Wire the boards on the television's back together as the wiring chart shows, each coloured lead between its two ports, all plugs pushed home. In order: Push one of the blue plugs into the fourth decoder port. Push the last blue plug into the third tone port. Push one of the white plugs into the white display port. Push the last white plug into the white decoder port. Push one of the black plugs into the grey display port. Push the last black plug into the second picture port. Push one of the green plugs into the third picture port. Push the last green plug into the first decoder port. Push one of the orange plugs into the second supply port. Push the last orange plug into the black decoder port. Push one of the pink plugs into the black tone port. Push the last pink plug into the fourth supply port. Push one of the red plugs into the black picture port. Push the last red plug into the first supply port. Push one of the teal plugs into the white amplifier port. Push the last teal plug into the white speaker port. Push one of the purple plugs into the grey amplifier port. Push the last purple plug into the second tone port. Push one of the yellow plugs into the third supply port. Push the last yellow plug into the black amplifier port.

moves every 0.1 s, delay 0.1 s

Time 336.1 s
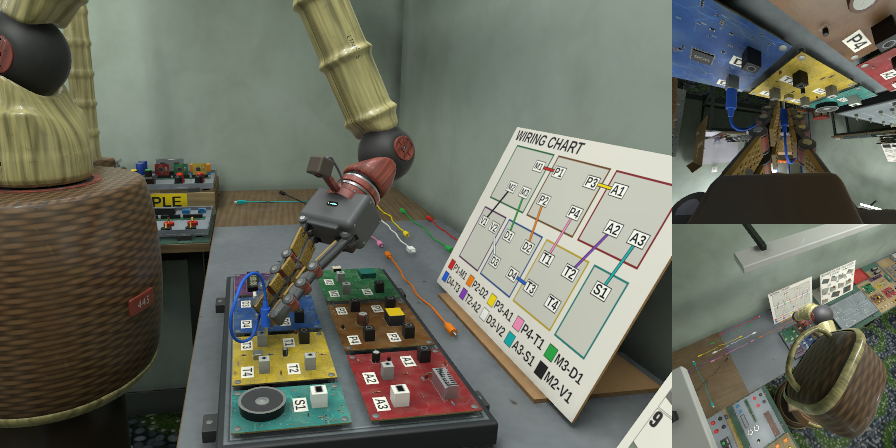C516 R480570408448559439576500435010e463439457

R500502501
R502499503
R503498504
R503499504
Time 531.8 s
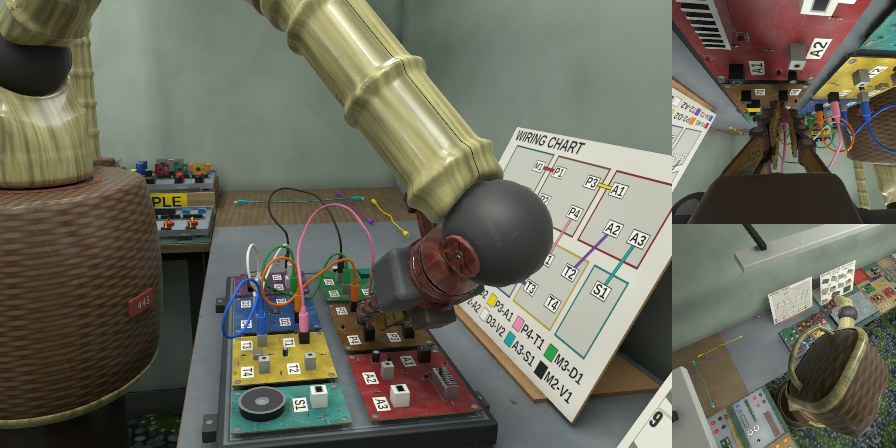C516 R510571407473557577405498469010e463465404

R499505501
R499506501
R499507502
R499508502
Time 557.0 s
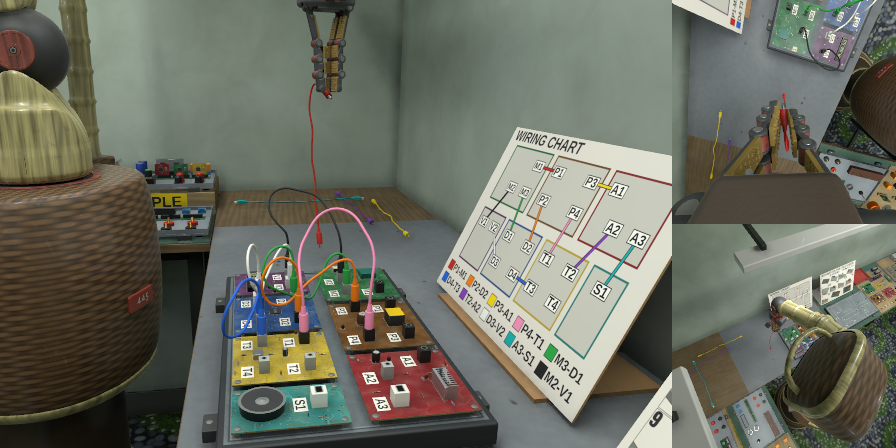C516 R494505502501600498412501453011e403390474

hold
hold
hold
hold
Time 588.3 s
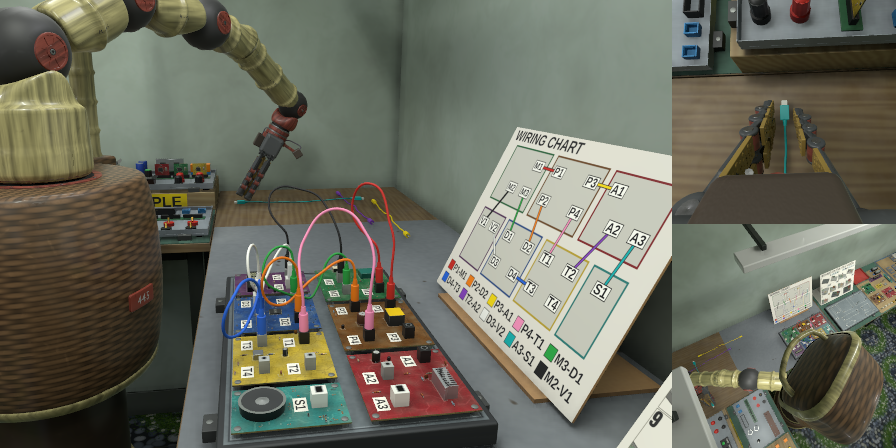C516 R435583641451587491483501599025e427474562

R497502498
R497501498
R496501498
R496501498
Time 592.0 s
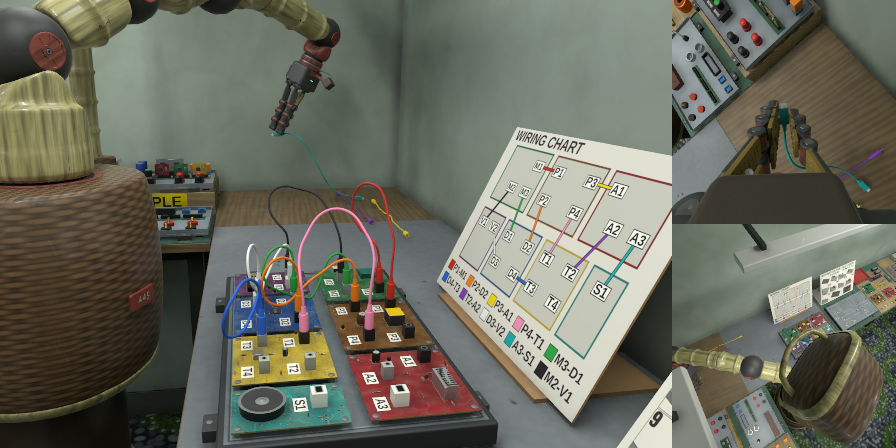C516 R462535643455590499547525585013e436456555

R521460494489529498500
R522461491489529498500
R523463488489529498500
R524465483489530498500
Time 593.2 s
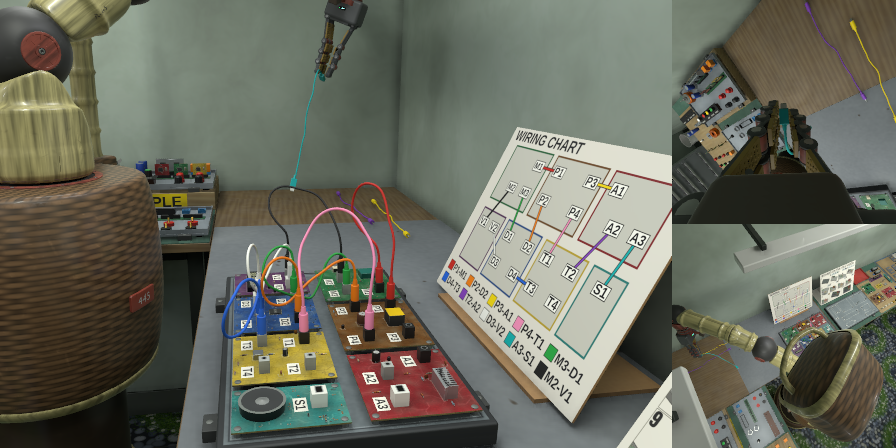C516 R493498619467594508584533458013e444433535

R512495463491531499500
R511495463491531500500
R510496462491531500500
R509497462491531500500
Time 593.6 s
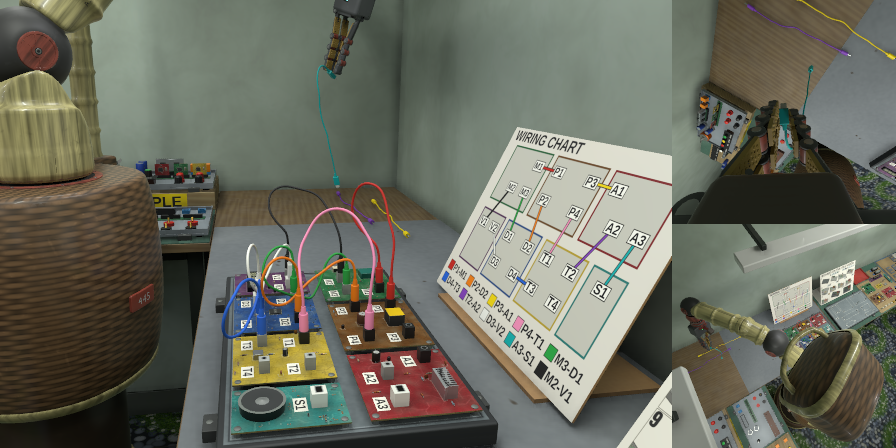C516 R499496604472595510554524420013e442421524

R507497464492529500500
R503497477495518500500
R500498491498506500500
hold
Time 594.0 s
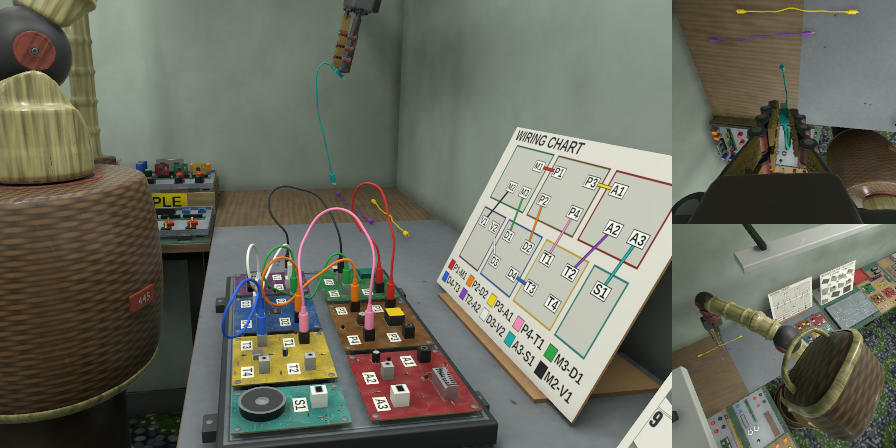C516 R503495590476596510519515403013e439413515

hold
R501498482497514500500
R505497463494527501500
R506495455494532501500
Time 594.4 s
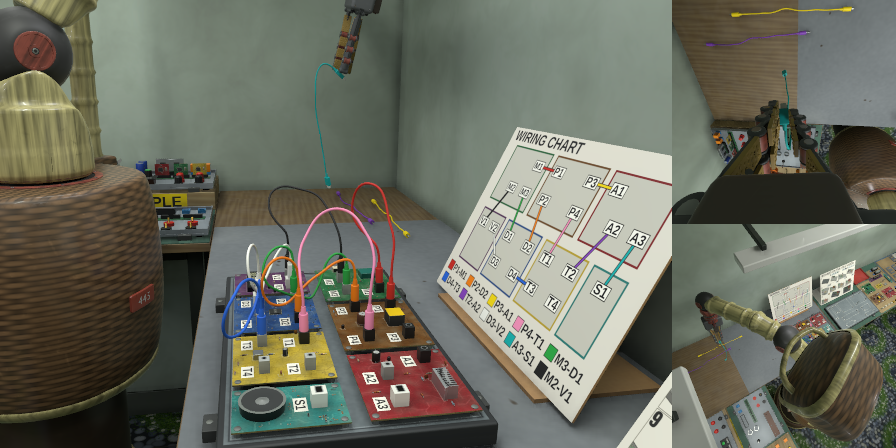C516 R504496588476597509510512401013e438412514

R506497456493532500500
R506499458493532500500
R506500459493532501500
R505500458493532501500
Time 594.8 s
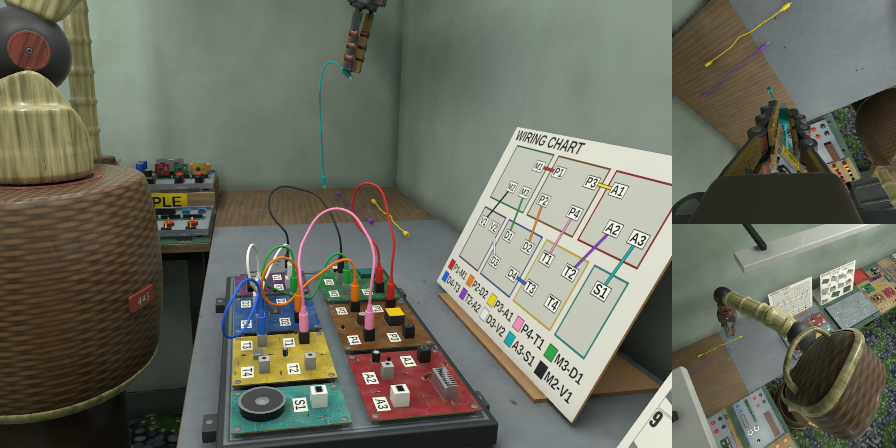C516 R507495568481598511462503408013e434405503

R505499457493532500500
R506498456494532500500
R505498455494532501500
R506498455494532501500
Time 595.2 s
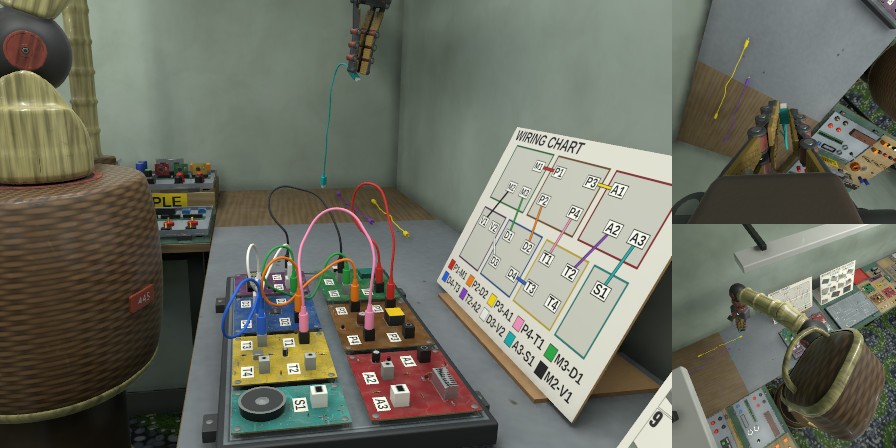C516 R510496550485598510423495437013e430400494

R506499456494531500500
R506499456495531500500
R506499455495532500500
R506498453495532500500
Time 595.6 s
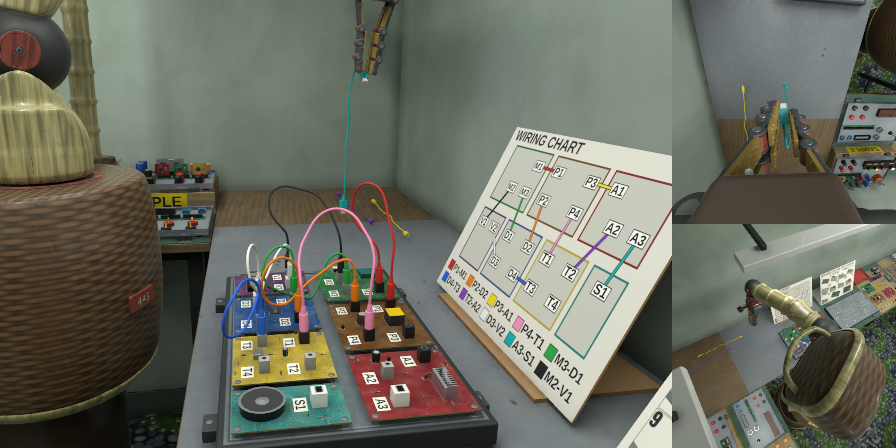C516 R513496530489599509402491480013e427397486

R506499453495531500500
R506499452496531500500
R506499451496531500500
R507499450496531500500
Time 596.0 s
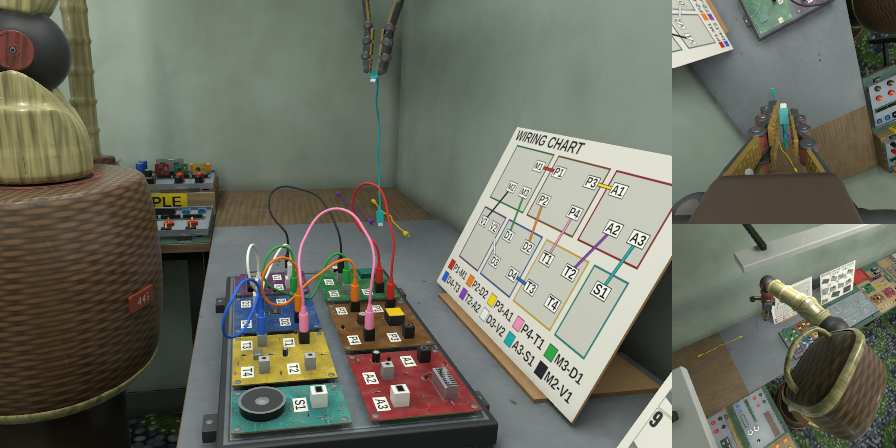C516 R517497510492599507405490529013e425395478

R507499450496531500500
R507499449496530500500
R508499447496529499500
R508499446496529499500
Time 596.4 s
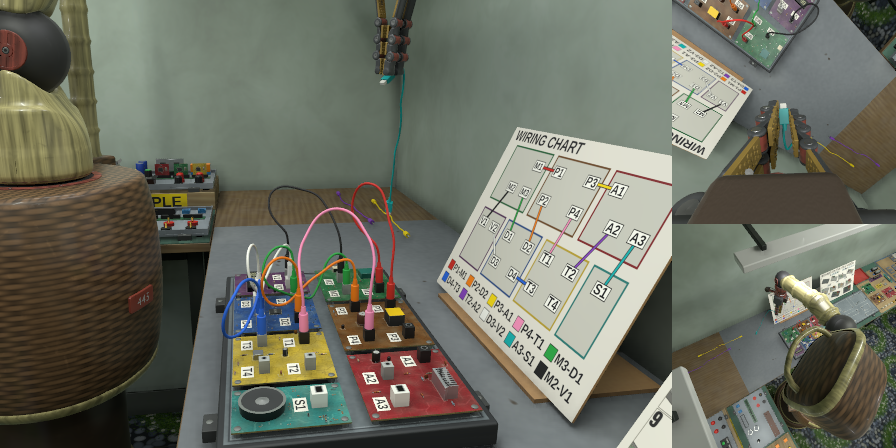C516 R520497488495600505428493569013e424394472

R507499445496529499500
R508500445496527499500
R508502446497524499500
R508505450498518499500
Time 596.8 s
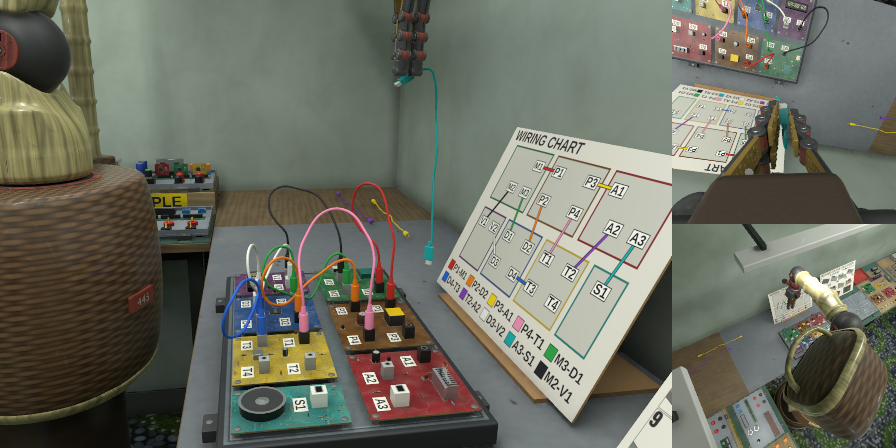C516 R524497464497600502464497593013e426394465

R507507455498512499500
R505509462498506499500
R504510469
R503508476499500500500
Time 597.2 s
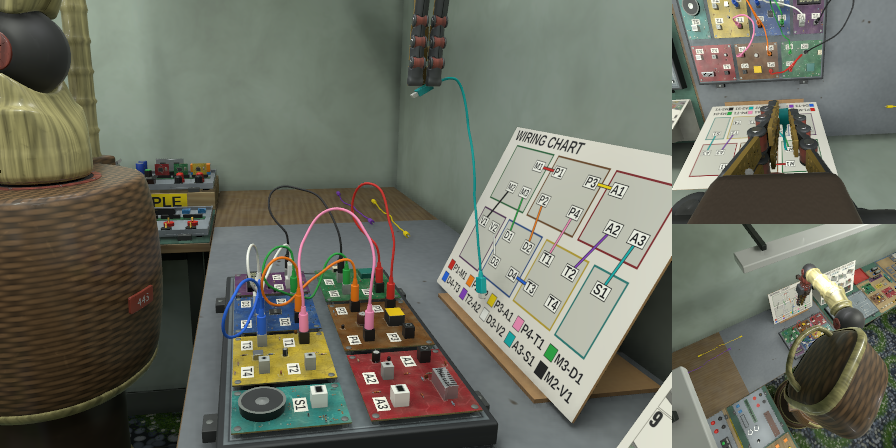C516 R528501445498600501484499599013e430397459

R502506482
R500502491
R499499497
hold
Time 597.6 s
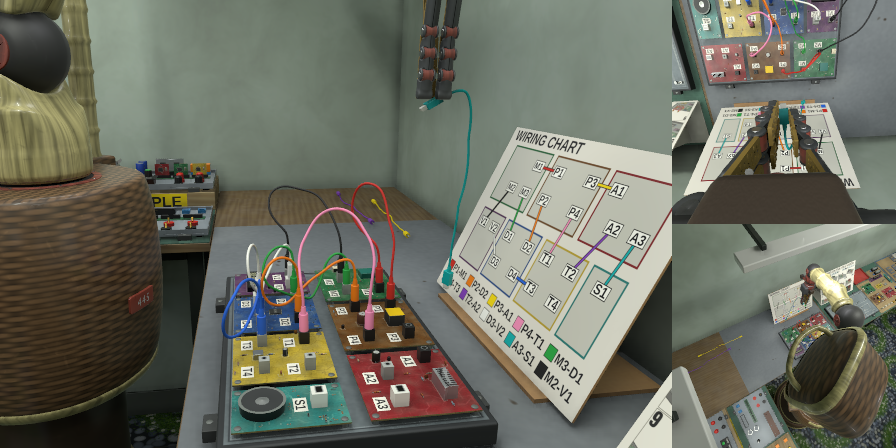C516 R529505437498600500484500599013e433399456

hold
hold
hold
hold
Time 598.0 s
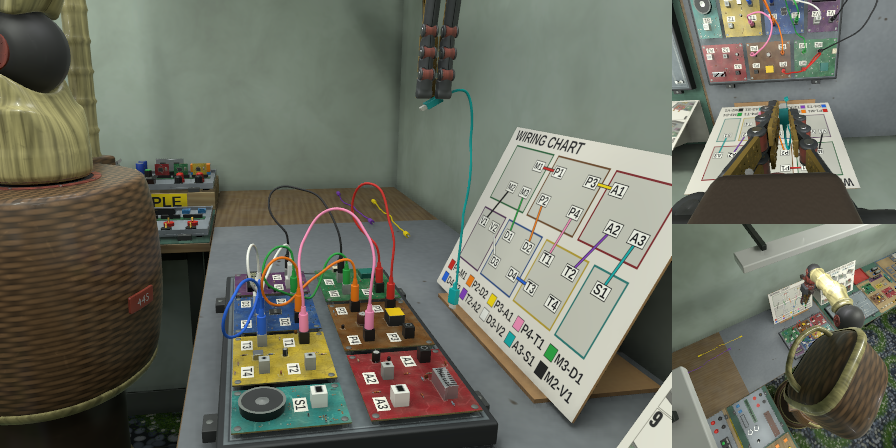C516 R529505437498600500484500599013e433399456

hold
hold
hold
hold
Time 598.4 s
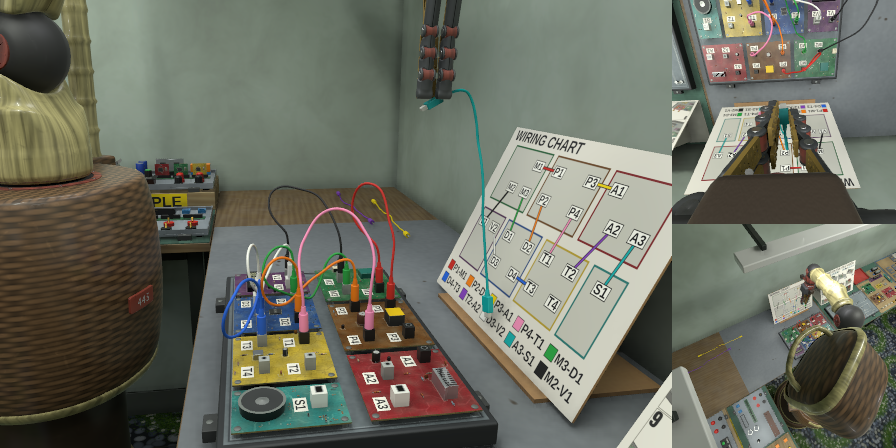C516 R529505437498600500484500599013e433399456

hold
hold
hold
hold
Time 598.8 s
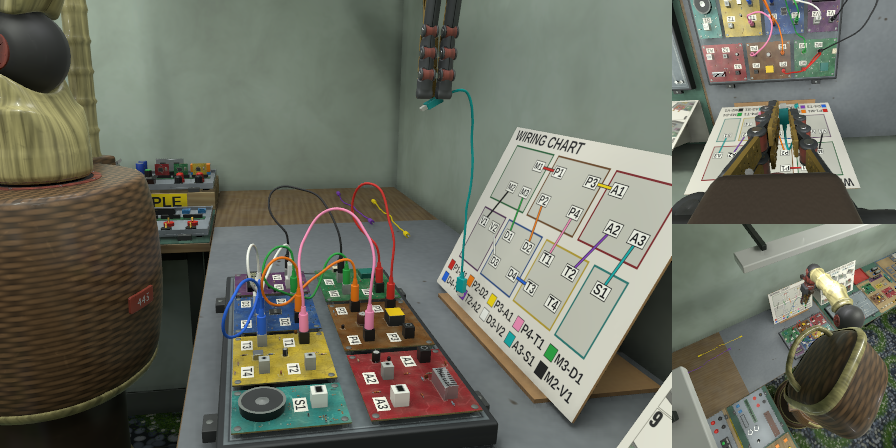C516 R529505437498600500484500599013e433399456

hold
hold
hold
hold
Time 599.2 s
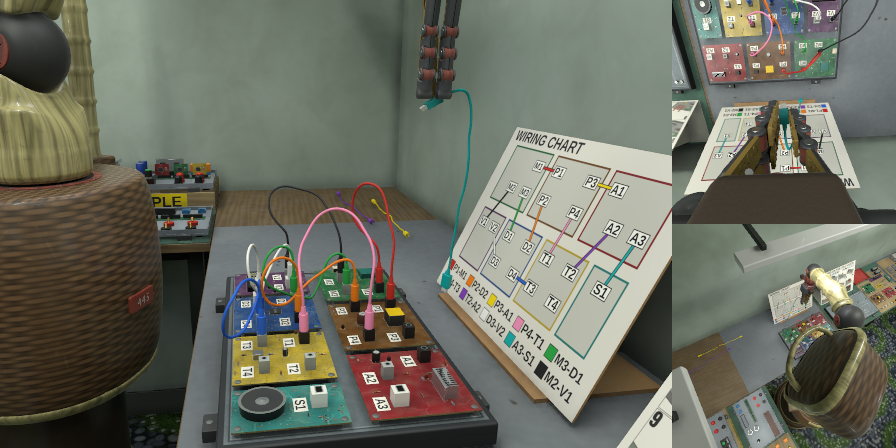C516 R529505437498600500484500599013e433399456

hold
hold
hold
hold
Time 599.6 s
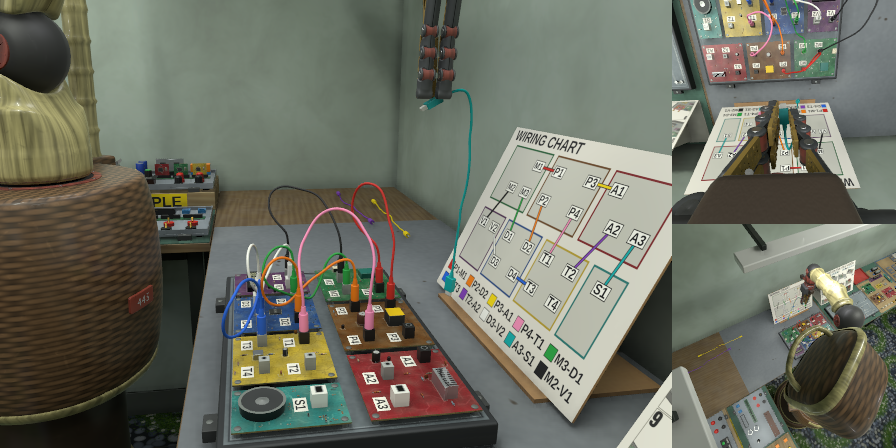C516 R529505437498600500484500599013e433399456

hold
hold
hold
hold
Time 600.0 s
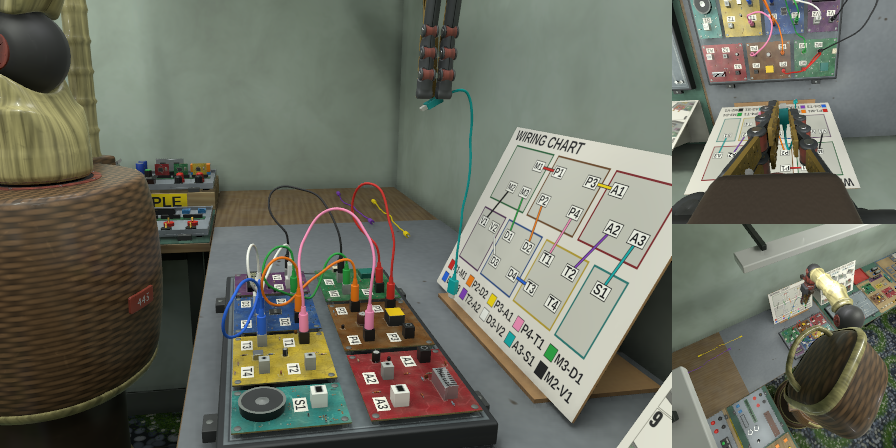C516 R529505437498600500484500599013e433399456

hold
hold
hold
hold
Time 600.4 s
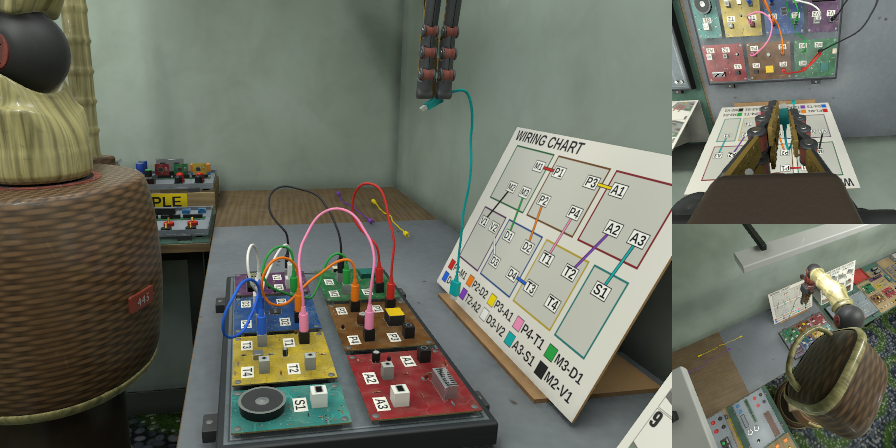C516 R529505437498600500484500599013e433399456

hold
hold
hold
hold
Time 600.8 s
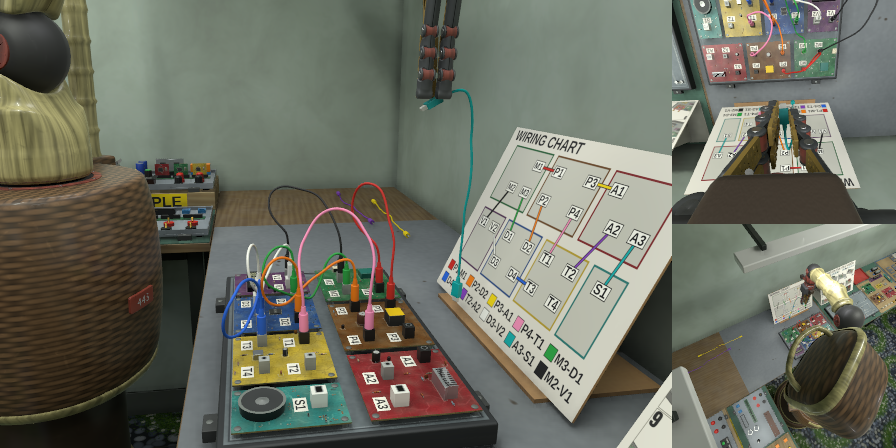C516 R529505437498600500484500599013e433399456

hold
hold
R499504492
R499510485
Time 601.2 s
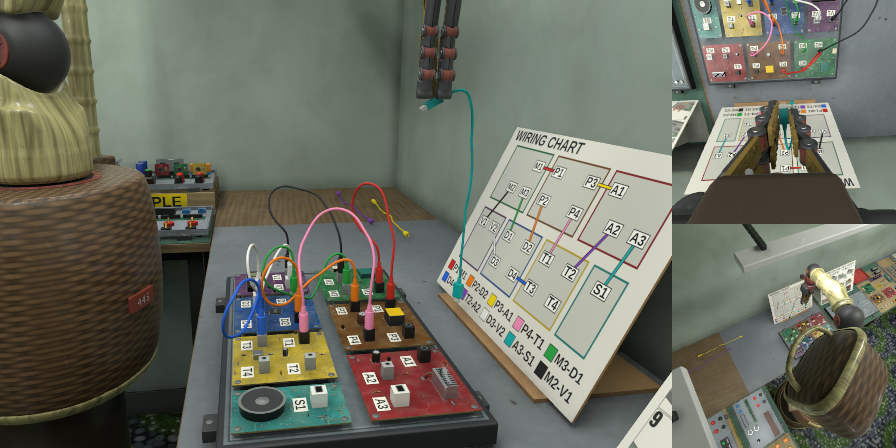C516 R529505437498600500484500599013e433399456

R498514480
R496514478
R491514475500500499500
R487514472
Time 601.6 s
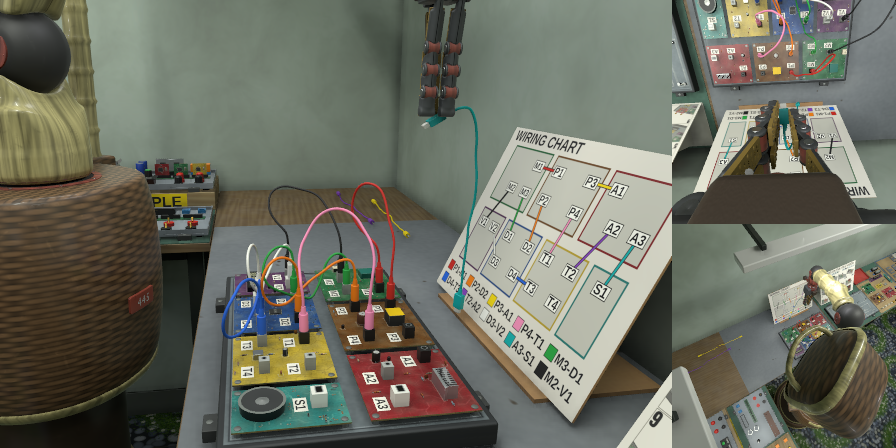C516 R529511429498600500484499599013e435401453

R484517468502499499500
R484521465506497500500
R487523465514494500500
R491523467522491499500
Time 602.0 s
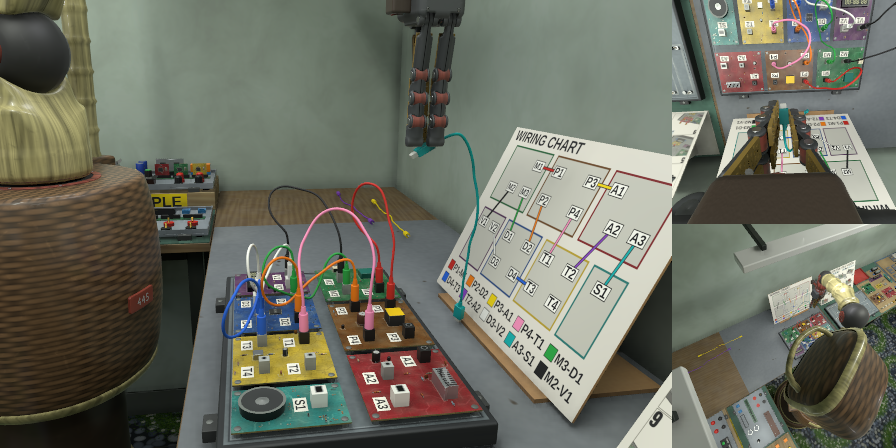C516 R523519416499600505482495598013e435403446

R492523470526490494500
R492523472527491488500
R490522475525495483500
R490521476523499478500
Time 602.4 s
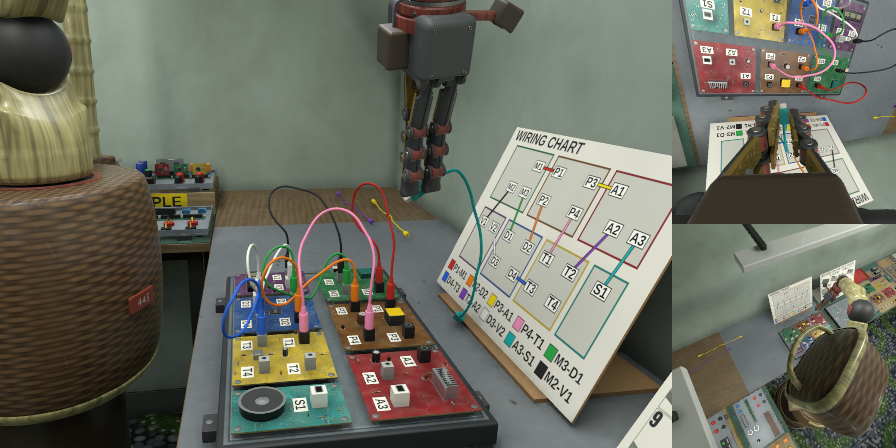C516 R520530403503591540467463587013e441413426

R490521478518503474500
R490522479512507472500
R489522482506511472500
R489522483501514472500
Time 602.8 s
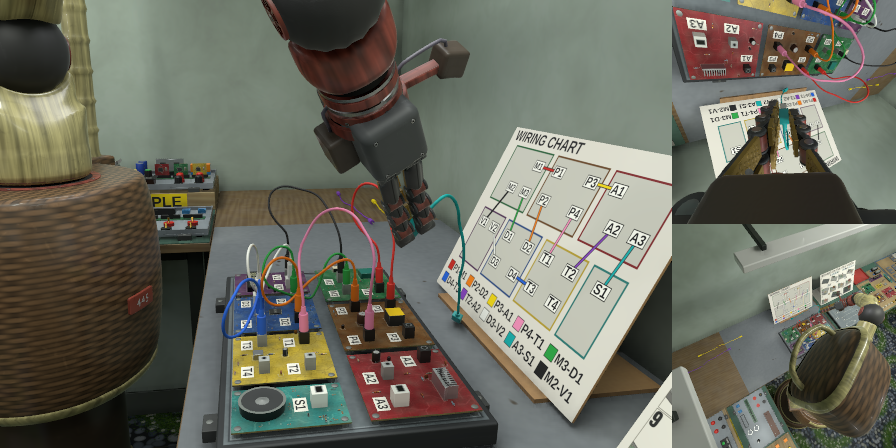C516 R516540392535570563453455576013e436424408

R490522483495518474500
R490522482490520478500
R491524483486522483500
R491526483484522488500
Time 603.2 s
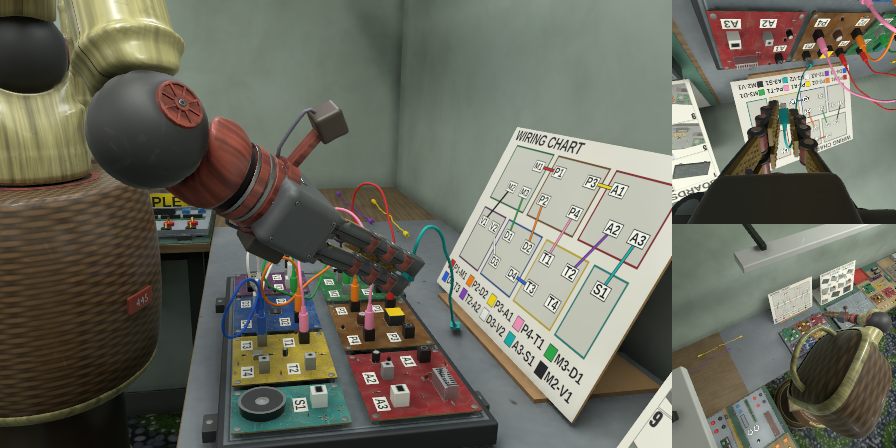C516 R512550384572551546460477589013e426429402

R492529485486518494500
R494530488490512498500
R496527492495506500500
R498520495
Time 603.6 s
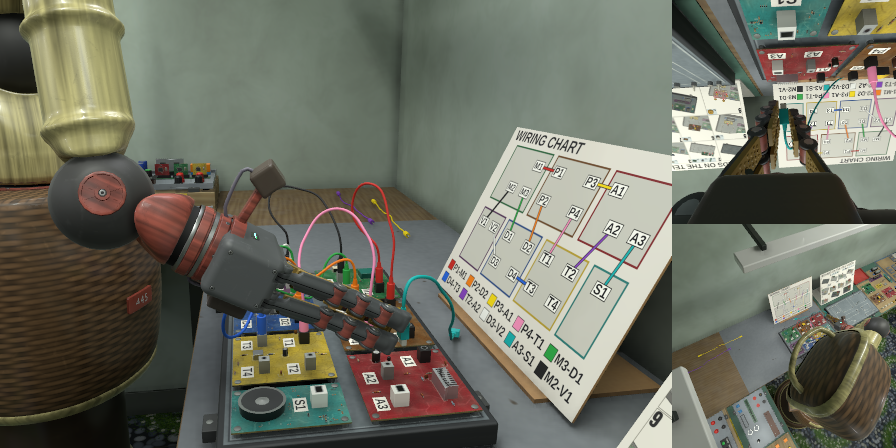C516 R509563376586548516482499598013e424435403

R499510499
hold
hold
hold
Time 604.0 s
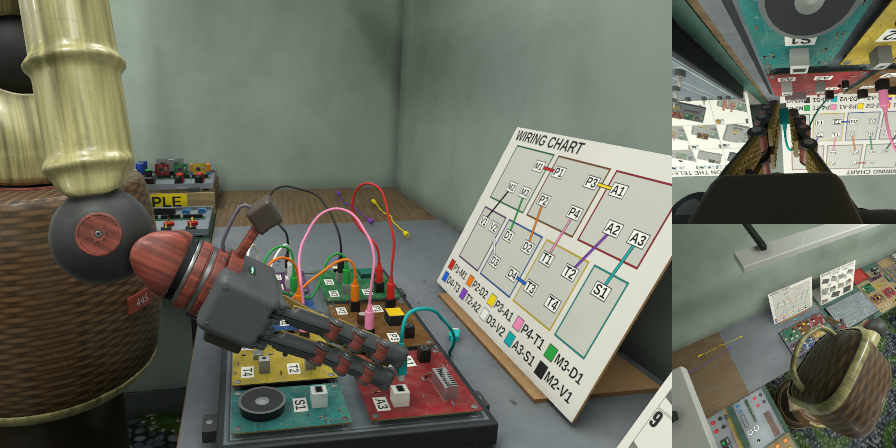C516 R509569375587548514484500599013e425439400

R499498501
hold
R500498501
R500498502
